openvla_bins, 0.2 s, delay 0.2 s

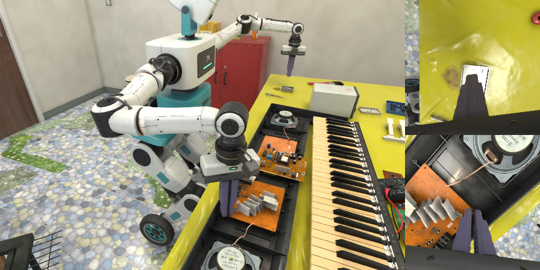R 63 192 629, 1 86 50, -98 12 -19, 6. L 530 -372 1498, 0 87 50, 99 6 -10, 0. Base. Camera 516, 0 -87 -50

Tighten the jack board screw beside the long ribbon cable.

129 128 128 128 129 128 20 128 128 128 128 128 128 0 128 128 128
